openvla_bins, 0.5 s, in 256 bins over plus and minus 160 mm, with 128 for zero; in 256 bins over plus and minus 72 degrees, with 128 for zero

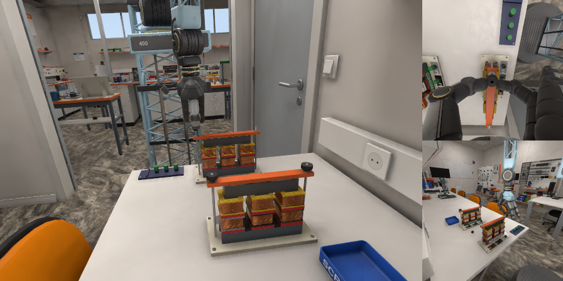R -57 -52 799, 6 93 36, -11 -35 93, 15, tips 0 -21 158, 30 108 170, 0 17 160, -30 97 176. Camera 430, -6 -94 -34

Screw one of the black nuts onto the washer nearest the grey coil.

129 136 131 128 128 128 1 128 128 128 128 128 128 128 128 128 128 128 128
